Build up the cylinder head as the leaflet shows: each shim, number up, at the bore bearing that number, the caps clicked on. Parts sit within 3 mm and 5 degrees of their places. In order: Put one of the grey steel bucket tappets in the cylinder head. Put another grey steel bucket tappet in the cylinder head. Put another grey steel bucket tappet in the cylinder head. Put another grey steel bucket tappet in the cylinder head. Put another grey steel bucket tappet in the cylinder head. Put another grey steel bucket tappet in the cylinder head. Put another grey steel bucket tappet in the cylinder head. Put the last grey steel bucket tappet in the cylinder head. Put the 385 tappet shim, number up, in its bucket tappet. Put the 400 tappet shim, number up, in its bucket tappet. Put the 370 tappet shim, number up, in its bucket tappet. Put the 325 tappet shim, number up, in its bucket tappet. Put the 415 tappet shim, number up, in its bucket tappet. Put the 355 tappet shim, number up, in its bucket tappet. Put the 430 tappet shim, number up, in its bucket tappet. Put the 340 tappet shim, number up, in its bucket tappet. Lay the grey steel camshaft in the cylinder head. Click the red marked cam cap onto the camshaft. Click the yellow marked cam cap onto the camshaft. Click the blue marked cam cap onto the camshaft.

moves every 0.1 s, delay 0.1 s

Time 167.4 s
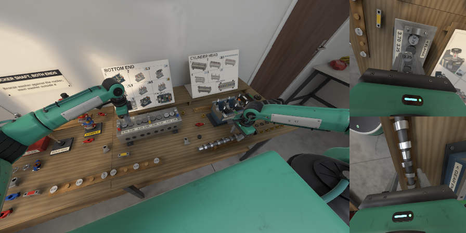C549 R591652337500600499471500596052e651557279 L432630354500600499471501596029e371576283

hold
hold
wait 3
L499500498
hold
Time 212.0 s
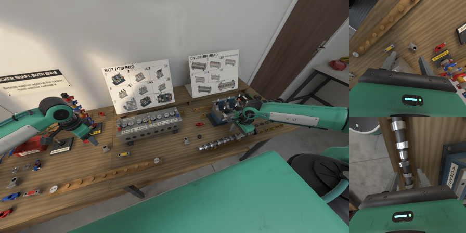C549 R591651340500600499470501595052e651557281 L395627316500600500413500550064e343573240

L457513469500488500500e492494455
L457515470500488500500
L458518471500487500500
L459520471499487500505
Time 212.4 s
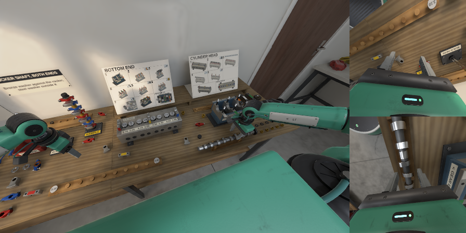C549 R591651340500600499470501595052e651557281 L376632303500600501406500533068e339570219

L460522472499488500500
L461524472500488500504
L462524472500488500500
L461524472500488500500
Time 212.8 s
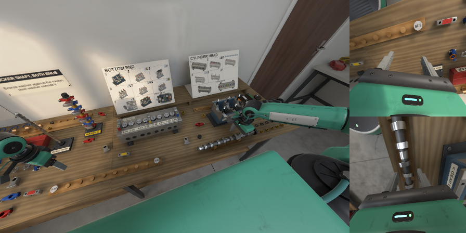C549 R591651340500600499470501595052e651557281 L358642291501600500401501514077e338567203

L461524472500488500500
L461524472500487501505
L462524473500488501500
L465522475500489500500
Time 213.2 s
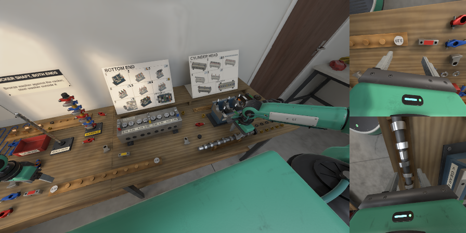C549 R591651340500600499470501595052e651557281 L341653279500600500400500495082e339564193

L473516480500491500500
L483510487500495501500
L492504494500498501500
hold
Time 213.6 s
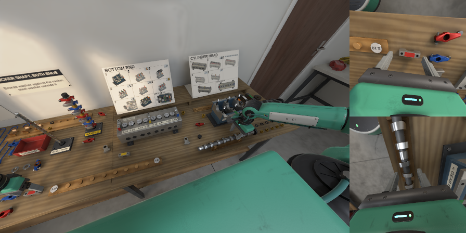C549 R591651340500600499470501595052e651557282 L328661271500600500402500482082e340563190

L501499499
hold
L501499499
hold
L501499500
